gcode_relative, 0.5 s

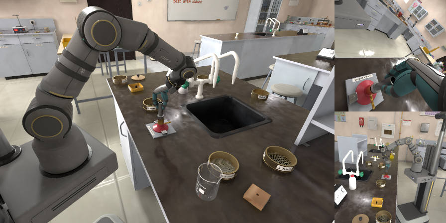R 448 -59 122, 0 -1 -100, -9 100 -1, 12, tips 12 26 104, 19 51 104, 5 51 104. Camera -61 -490 503, 68 52 -52, 62 -78 2

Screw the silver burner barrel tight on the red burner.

G91 G1 X0.7 Y-0.3 Z0.2 A-0.3 B0.2 C-57.8 S0.0
M100 (index) -0.2 -1.3 -0.2
